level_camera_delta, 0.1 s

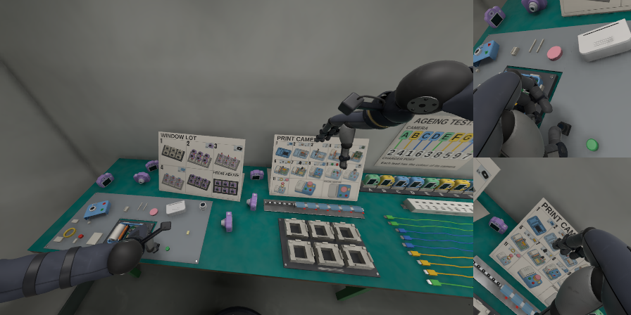R 261 270 347, 0 100 0, -11 0 99, 96, tips 15 -12 123, 21 106 124, 4 106 125, -13 107 122, -28 104 102. L -307 619 241, 9 99 8, 64 0 -77, 9, tips 18 -29 107, 18 -64 108, 6 -43 74, -10 -41 66, -21 -39 60. Base. Camera 657, 0 65 76, 100 0 0

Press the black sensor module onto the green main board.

R500500500 L500504500500500500501t500500500i500500500m500500499r500500500l500500500 B500500500
